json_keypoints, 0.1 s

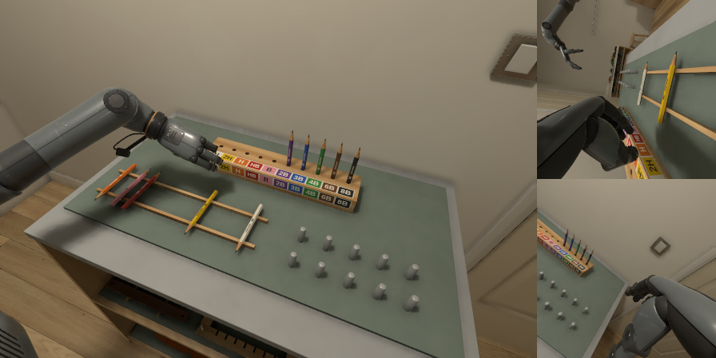R 565 -279 333, 0 1 -100, 92 38 0, 96, tips 17 -13 122, 29 106 123, 6 107 125, -18 107 121. L 530 326 102, 64 -9 -76, -3 99 -15, 20, tips 17 -28 124, 25 -65 125, 6 -66 125, -13 -40 66. Base. Camera 209 -131 562, 56 46 -69, 66 -75 4
{"right": {"points": [564.5, -279.8, 452.6, 511.0, -301.1, 332.4, 618.2, -256.8, 332.8], "thumb": [16.8, -12.7, 121.9], "index": [29.1, 106.0, 123.5], "middle": [5.6, 107.0, 124.6], "ring": [-18.0, 106.8, 121.1]}, "left": {"points": [452.7, 337.4, 193.5, 529.2, 346.1, 99.3, 530.4, 306.4, 105.2], "thumb": [16.8, -28.5, 123.9], "index": [25.1, -64.8, 125.0], "middle": [5.6, -65.5, 125.0], "ring": [-13.1, -40.4, 66.4]}, "base": [0.0, 0.0, 0.000]}

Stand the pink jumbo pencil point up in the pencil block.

{"right": {"points": [564.7, -279.7, 452.5, 511.3, -301.2, 332.3, 618.4, -256.8, 332.6]}, "left": {"points": [434.0, 386.4, 203.4, 482.8, 388.5, 91.9, 487.3, 349.4, 100.4], "thumb": [16.6, -27.5, 123.8], "index": [24.9, -64.7, 125.0], "middle": [5.6, -65.6, 125.0], "ring": [-13.2, -40.4, 66.6]}}
